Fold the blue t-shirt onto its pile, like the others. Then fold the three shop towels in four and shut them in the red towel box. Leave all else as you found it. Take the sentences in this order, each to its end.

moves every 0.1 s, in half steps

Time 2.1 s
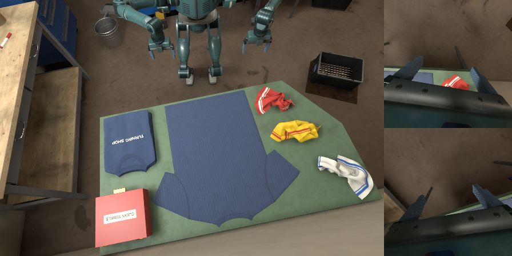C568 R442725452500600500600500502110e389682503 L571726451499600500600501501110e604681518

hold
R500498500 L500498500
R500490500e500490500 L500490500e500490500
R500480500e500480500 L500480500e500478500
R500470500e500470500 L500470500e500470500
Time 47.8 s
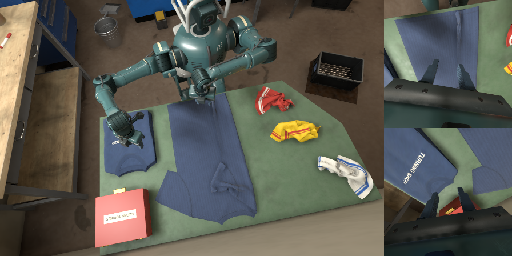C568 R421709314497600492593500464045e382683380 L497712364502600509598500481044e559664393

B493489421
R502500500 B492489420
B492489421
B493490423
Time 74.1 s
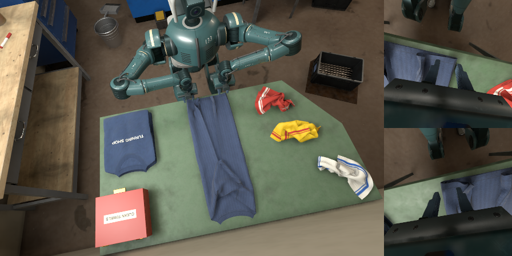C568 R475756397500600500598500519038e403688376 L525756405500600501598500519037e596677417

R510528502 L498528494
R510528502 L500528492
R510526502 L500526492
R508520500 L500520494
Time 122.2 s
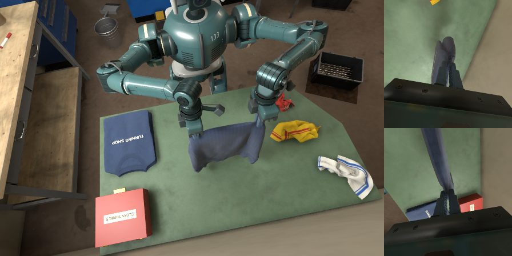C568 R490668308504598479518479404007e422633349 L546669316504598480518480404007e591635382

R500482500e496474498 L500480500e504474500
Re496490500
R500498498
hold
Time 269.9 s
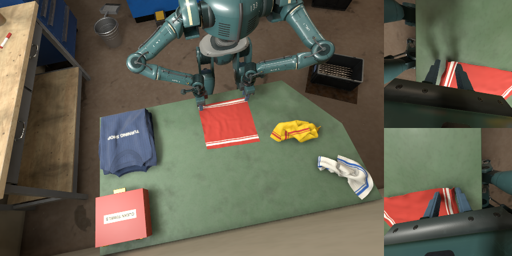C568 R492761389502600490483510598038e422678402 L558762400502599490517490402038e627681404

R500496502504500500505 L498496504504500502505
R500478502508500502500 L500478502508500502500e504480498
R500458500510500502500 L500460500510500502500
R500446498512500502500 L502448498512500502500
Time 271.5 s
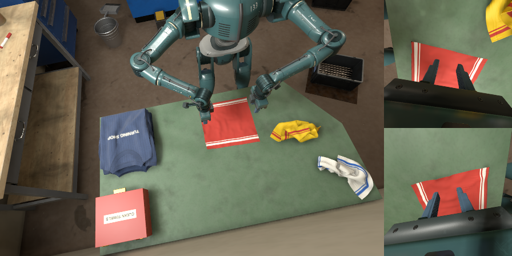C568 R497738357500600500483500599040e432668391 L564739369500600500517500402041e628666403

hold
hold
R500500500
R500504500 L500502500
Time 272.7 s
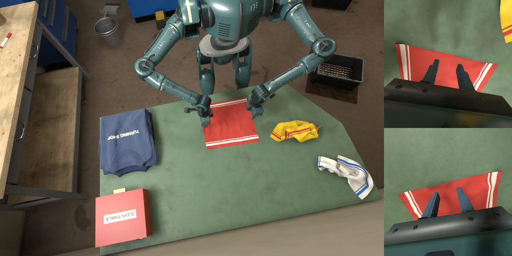C568 R497755360500600500484500599040e433675390 L563755368500600500516500401041e625675402

R500532500 L498532500e494514500
R500528500 L500530500
R498524500 L500526500
R500520502 L500522500
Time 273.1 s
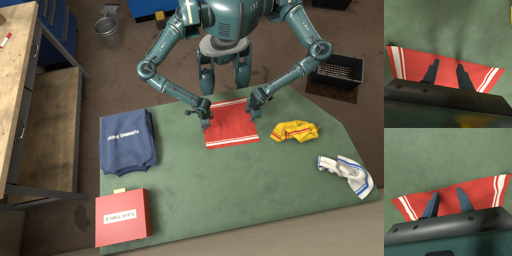C568 R497761360500600500484500599040e435678390 L562762368500600500516500401041e623679402

R500514500 L500514500
R500508500 L500508500
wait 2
R500502500
hold
L500500500
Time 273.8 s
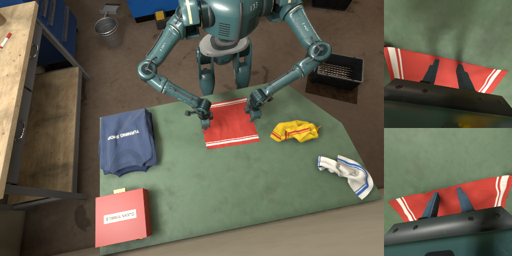C568 R497763360500600500484500599040e435679390 L562764368500600500516500401041e623680402

R500506500 L500504500
R500508500 L500506500
hold
hold
L500502500
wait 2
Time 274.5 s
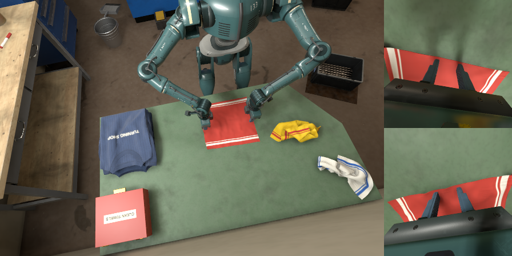C568 R497763360500600500484500599041e435679390 L562765368500600500516500401041e622680402

hold
L500504498
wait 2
R500508500500500500492 L500504500500500502490
L500504500500500502490
L500504498500500500494
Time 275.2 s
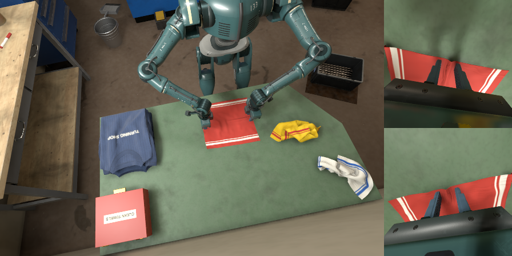C568 R497763360499600500484500599033e435679389 L562765368500600500516500401033e623680402

L500504498500500500504
hold
R498508500500500498492 L500504500500500500490
L500504500500500500490
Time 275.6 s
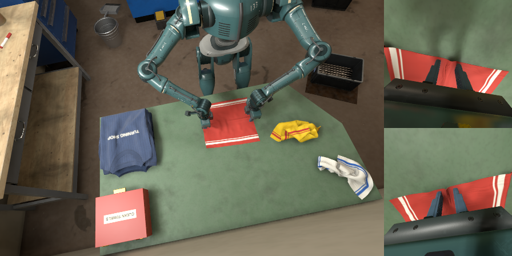C568 R497763360500600500484500599025e435679390 L562765368500600500516500401034e623681402

L500504500500500500490
hold
R498508500500502502494 L500504498500500500493
hold
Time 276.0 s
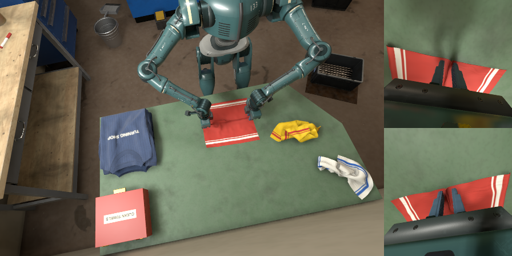C568 R497763360500600500485500599019e435679390 L562765368500600500516500401018e623681402

R498508500500500500500
hold
R498508500500500500492 L500504498500500500493
hold
hold
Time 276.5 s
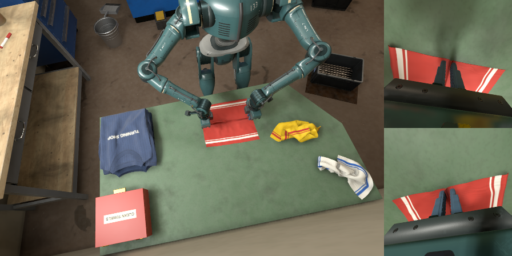C568 R497763360500600500485500599012e435679390 L562765368500600500516500401012e623681402

hold
R498508500500500500494 L500504500500500500494
R498508500500500500494 L500504500500500500494
R498508502
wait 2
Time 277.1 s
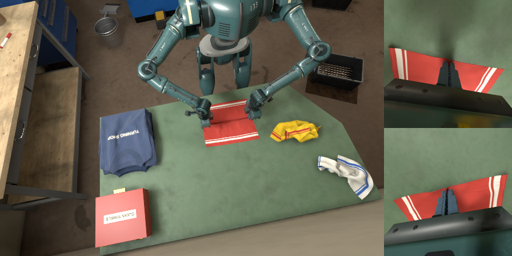C568 R497763359500600500485500599003e435679390 L562765368500600499516500401003e623681402

hold
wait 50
R498494502 L502490500
R498478502 L502474500502502500500
R500452498 L500452500
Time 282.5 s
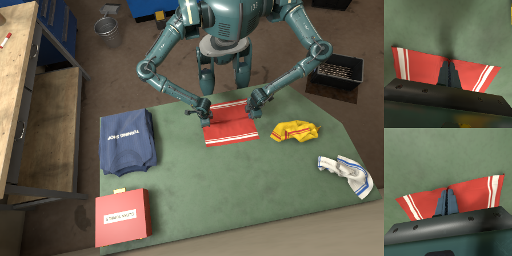C568 R497761360500600500485500599003e434678390 L562762368500600500515500401003e623679402

R502434498500502500500e488468502 L500436502500502498500
R502428498e490464502 L500428502e512456498
R502430496e492468502 L502430502e512456500
R504424492500498500500e494468502 L504424502500498500500e514454502
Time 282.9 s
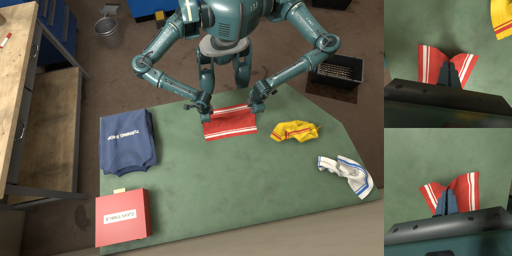C568 R497746359500600500485500599003e432671390 L562747368500600500514500401003e626671402

R506420492500496500500e496466500 L504420502500494500500
R508420490500494500500 L506422504500494500500
R508428486500492500500 L508430504500492500500
R512450480500488498500 L508450504500486500500
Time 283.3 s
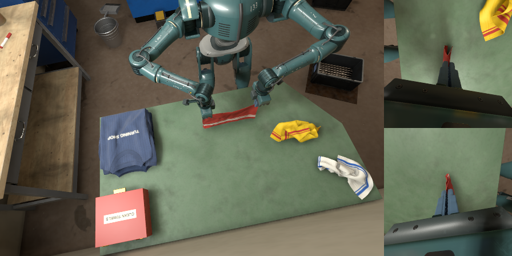C568 R499728356500600500480500598003e432664390 L564728369500600499521499402003e629662403

R514472478498482498500 L508470504500482498500
R519484474496474498500 L508484504496476496500
R525490469496470498500 L508490504494470496500
R533492461494468498500 L508492504496468496500
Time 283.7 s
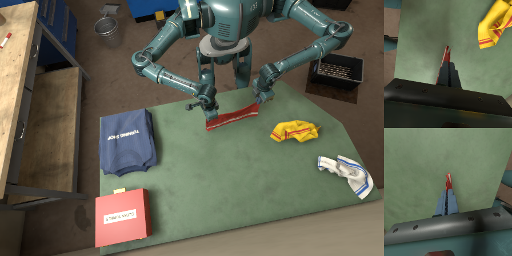C568 R504724350502600498461503592003e436663388 L566725370503600497539496408003e631659404

R539494455494468496500 L508494506496468496500
R545494451494468496500 L508494508494468498500
R549496447494466496500 L508496508494466498500e504486504
R555496443494466496500 L508496508494466496500
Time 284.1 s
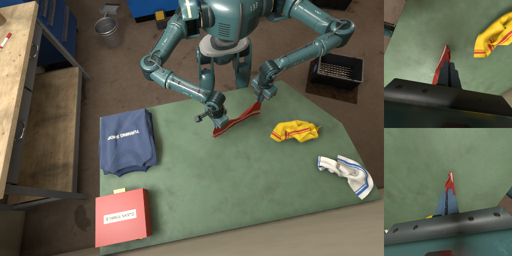C568 R514723339506600494439508579003e445663382 L568723371506600494561492421003e632657405

R559496437494468496500 L506496510496468496500
R565498433494468496500e577502472 L508498510496468496500
R567500432494468498500e585502474 L508498510494468496500
R555500445496476498500e574502482 L506500508496476498500
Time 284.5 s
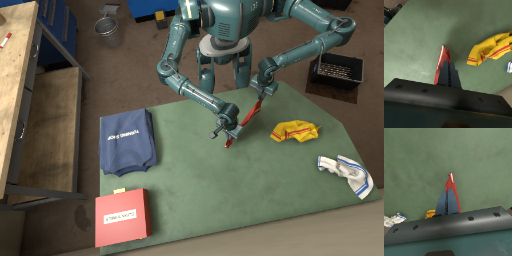C568 R526722325510599493423512563003e462664376 L569723373510599492576487437003e632655405

R537500461496484498500 L504500506498484498500
R518500478
L500500502500498500500
hold
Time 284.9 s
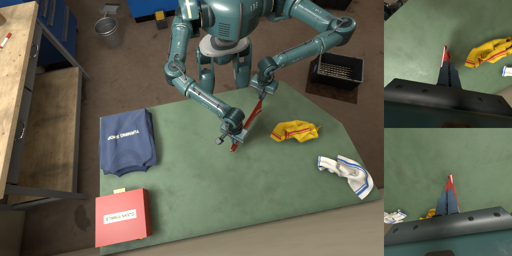C568 R531722320511599492419514557003e470665375 L569723374511599492581486443003e632655405

hold
hold
R500500500500498500500
hold
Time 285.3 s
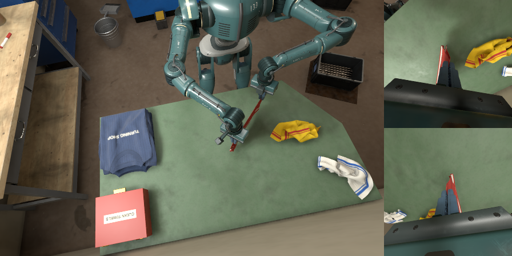C568 R531722320511599492419514557003e469665375 L569723374511599492581486443003e632655405

R500500500500500500500
hold
hold
hold
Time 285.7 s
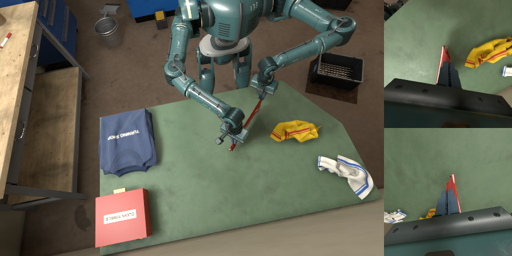C568 R531722320511599492419514557003e469665375 L569723374511599492581486443003e632655405

hold
hold
hold
hold
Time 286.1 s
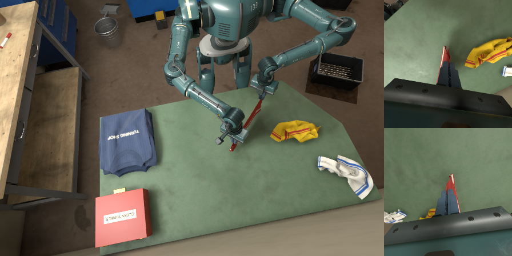C568 R531722320511599492419514557003e469665375 L569723374511599492581486443003e632655405

hold
R496510502 L496508504
R490520506498500498500 L490518506498500498500
R482532512498500496500 L482532510498500496500
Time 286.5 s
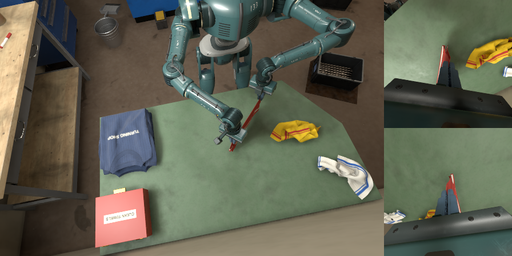C568 R530725321512599491419515557003e468666375 L568726375512599491581485443003e631656405

R476540515498500496500 L476542517498500496500
R472544519498500496500 L474544519496498496500
R470542519496500496500 L472542521
R468540521 L470538523498500498500
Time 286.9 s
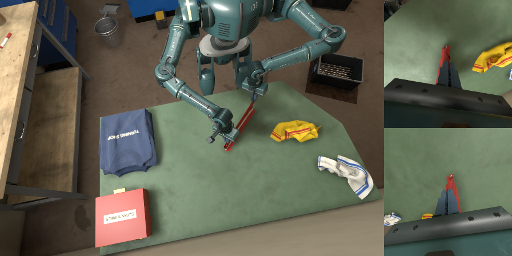C568 R525733325515598490420518557003e458670377 L563734379515598490581482444003e625660401

R468536523498500498500 L468538523498500496500
R466536523498500498500 L466536523498500496500
R466536523498500496500e458506517 L466536523498500498500
R466536523498500496500e458508519 L466536523498500498500
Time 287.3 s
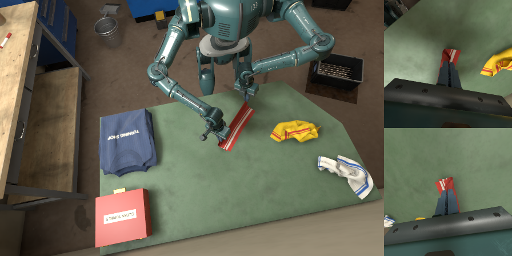C568 R517743330517598488420521556003e449673381 L555743384517598488580479444003e617666398

R466534523e460512521 L467536525498500496500
R465536523498500498500e462512521 L466534523
R465536523 L466534523498500498500
R465536525498500498500 L467536525
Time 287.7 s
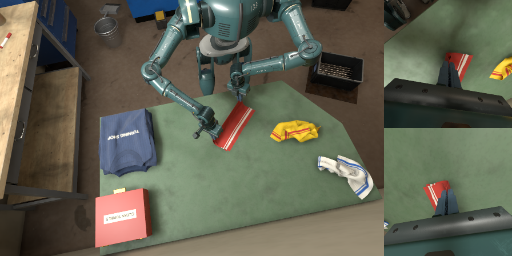C568 R509750336519597486421523556003e441676385 L547751390519597487580476444003e608671396

R465534525 L465534525498500498500
R465534523498498498500 L465532525498500498500e452518495
R465532525 L465532525498502498500e454518497
R461530527500500498500 L463530525
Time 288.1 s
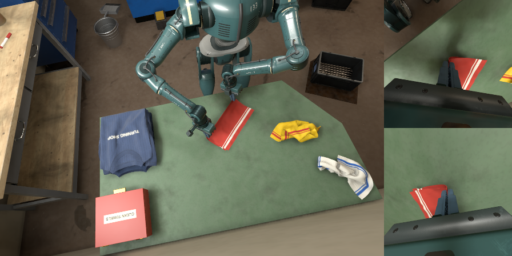C568 R501758341521597485421525555003e434679390 L539759395521597485579474444003e598676395

R463528525 L463528527500500500500
R468522521 L470520521
R480512514 L480514514
R490506506 L490508508
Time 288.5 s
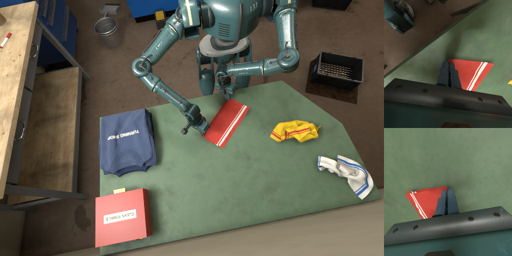C568 R495762345521597486421526556003e429680395 L533763399521597485579474444003e591681395

hold
hold
R500500500
R500500500500500500504 L502498500500500500504
L500500500
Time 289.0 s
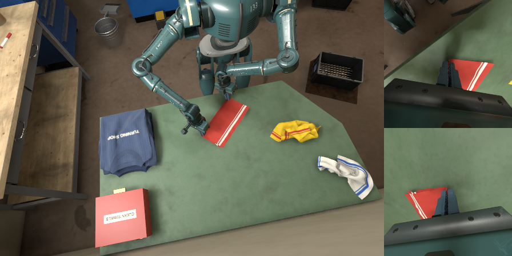C568 R495762345521597486421526556004e428680395 L533763400521597485579474444003e590681396

R498500500500500502511 L498500500500500500511
R496500502 L496500502502500502500
R496500504502500502512 L496500502502500504512
R492500506502500504500 L494500504502500504500
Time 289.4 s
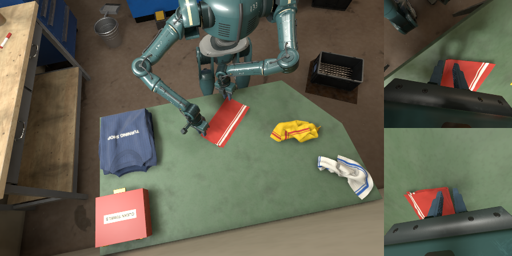C568 R494762346520597486421524556024e428680395 L533763400519597486580476444024e591682396

R490498506502500504511 L490498506502500504511
R490498506502500504500 L488498508
R488494508504500504505 L486494510504500504506
R482476512508500510500 L482476512508500510500
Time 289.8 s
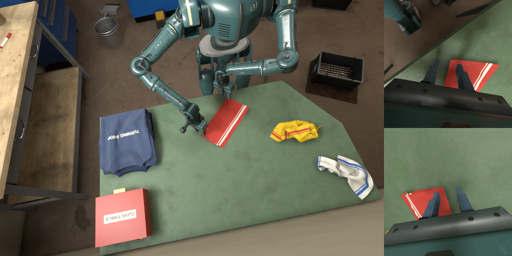C568 R492761348516598489420519556038e428679396 L530761402516598489580481444039e590682396

R478456514510502516500 L478458514510502516500
R482452516510510514500 L484452508510510516500
R490458520510520508500e496478500 L496458500508520512500
R496466522508528502500e492480504 L510466484504528508500
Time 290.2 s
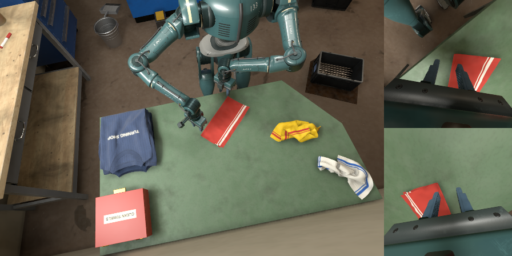C568 R489751352507600495425509565038e426674396 L527752403505600495575493434039e596679395

R500470522508534500500 L523472467502534506500
R503474524508536500500 L533474455502536506500
R507478526506536498500 L537476445502536506500
R509480526506536498500 L541480439502538504500e550472507
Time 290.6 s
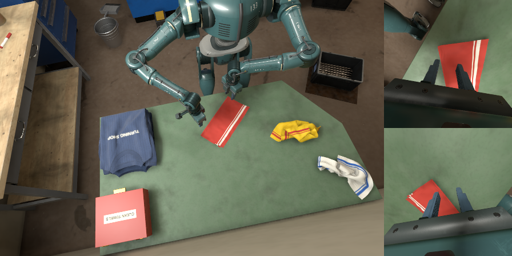C568 R489745357507600498446505584038e424672397 L535746392499600495555497416039e607673396

R509482526506536498500 L541482435502538504500
R511486524506536498500 L539486437502536506500
R513490524506538498500 L535488439502536506500
R512492522506536498500 L525492445500538506500
